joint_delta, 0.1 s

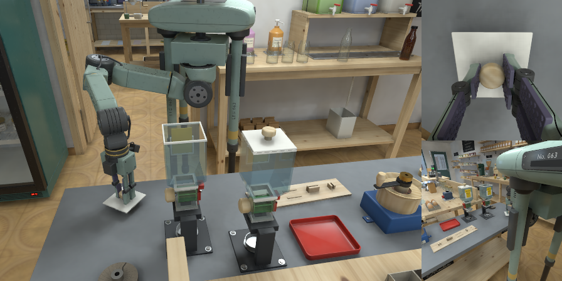R joints 81 104 -91 116 -78 83 -126, 629 -169 45, 0 0 -100, 34 94 0, 27. Torso joints 606. Base. Camera 1320 168 637, -87 -9 -49, -11 99 1

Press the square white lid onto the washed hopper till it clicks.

R500500500500500500500492 B500500500
